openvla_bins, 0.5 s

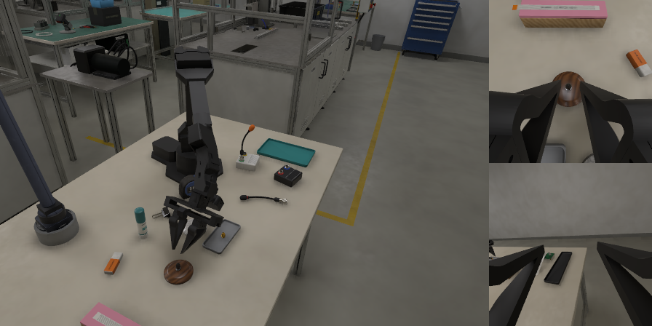R -607 294 225, 98 20 -5, -16 61 -77, 66. L -154 200 769, -33 94 -5, -87 -28 40, 24. Camera 667, 5 -84 -54

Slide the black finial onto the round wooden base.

128 128 128 128 128 128 255 152 65 132 132 126 128 91
